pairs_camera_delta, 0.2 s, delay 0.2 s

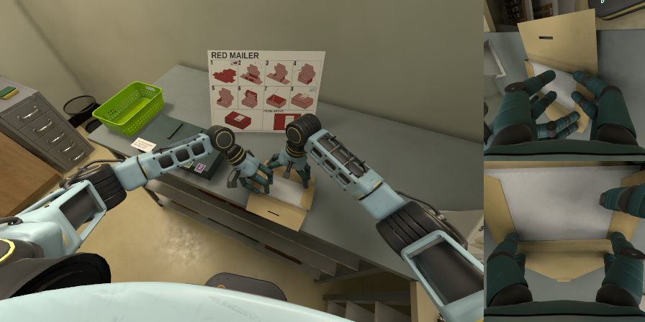R 158 47 677, 0 58 81, -92 -33 23, 112, tips 19 -72 128, 19 73 127, -19 72 128, -19 -72 128. L 70 82 633, 59 66 47, -70 12 70, 24, tips 19 20 131, 19 -20 131, -19 -20 131, -19 19 131. Base. Head 10 54. Camera 1396, 0 -58 -81

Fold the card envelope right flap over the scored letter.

R: position x=+0 y=+2 z=+2 rotation rx=+0.2 ry=+0.0 rz=+0.0 grip=-3 thumb thumb_x=+0 thumb_y=+10 thumb_z=+3 index index_x=+0 index_y=-14 index_z=+5 middle middle_x=+0 middle_y=-13 middle_z=+5 ring ring_x=+0 ring_y=+15 ring_z=+5 | L: position x=+6 y=-1 z=-6 rotation rx=-0.1 ry=-0.1 rz=-0.2 grip=+1 index index_x=+0 index_y=+0 index_z=+0 middle middle_x=+0 middle_y=+0 middle_z=+0 ring ring_x=+0 ring_y=+9 ring_z=+2
